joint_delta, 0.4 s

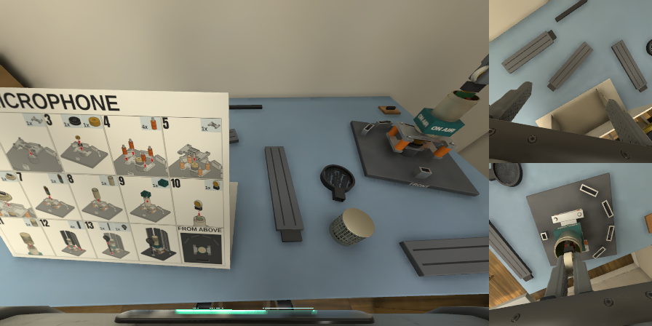R joints 122 58 -103 60 99 -113 -74, 458 -475 227, -6 2 -100, 97 -25 -6, 9. L joints 135 38 -98 75 121 -103 -3, 464 197 361, 18 -18 -97, -71 -70 0, 110. Torso joints 294. Base. Head 0 50. Camera 117 0 362, 64 0 -77, 0 -100 0

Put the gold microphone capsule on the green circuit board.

R496508501516497510507498 L500499500499500500500500 B500500500
